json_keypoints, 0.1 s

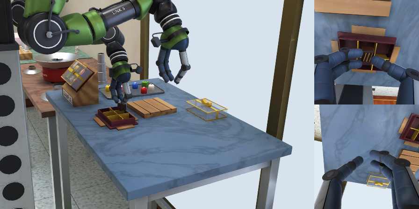R 342 -270 202, 0 0 -100, -34 94 0, 12, tips 0 -15 145, 12 14 147, -12 14 147. L 270 -49 57, 0 -1 -100, 1 -100 1, 14, tips 0 16 129, 12 -15 131, -12 -15 131. Base. Camera -205 -1165 490, 46 82 -34, 88 -48 2
{"right": {"points": [341.6, -269.8, 322.0, 347.4, -284.8, 202.0, 336.4, -254.3, 202.1], "thumb": [0.0, -15.4, 145.4], "index": [11.5, 14.1, 146.6], "middle": [-11.5, 14.3, 146.5]}, "left": {"points": [269.8, -47.1, 176.9, 270.3, -65.7, 57.1, 269.8, -31.7, 56.7], "thumb": [0.0, 16.2, 129.5], "index": [11.5, -14.9, 131.1], "middle": [-11.5, -14.9, 131.0]}, "base": [0.0, 0.0, 0.000]}

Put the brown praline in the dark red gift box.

{"right": {"points": [341.7, -269.9, 322.0, 347.6, -284.9, 202.0, 336.6, -254.5, 202.0], "thumb": [0.0, -15.4, 145.3], "index": [11.5, 13.8, 146.5], "middle": [-11.5, 13.9, 146.5]}, "left": {"points": [268.5, -45.1, 170.5, 269.3, -62.5, 50.9, 269.4, -32.4, 50.3], "thumb": [0.0, 13.9, 128.3], "index": [11.5, -12.4, 130.0], "middle": [-11.5, -12.4, 129.9]}}
